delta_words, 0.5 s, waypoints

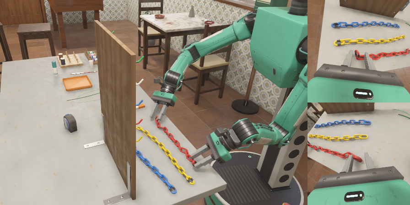R 36 681 1029, -37 64 -67, -80 15 58, 36. L 185 681 737, -76 65 -4, -17 -14 98, 36. Base. Camera 713, 2 51 86, 100 -4 0

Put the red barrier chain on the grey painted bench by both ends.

R right 4 up 15 away 1 L right 4 up 14 away 3 tipaway 0 B500500500
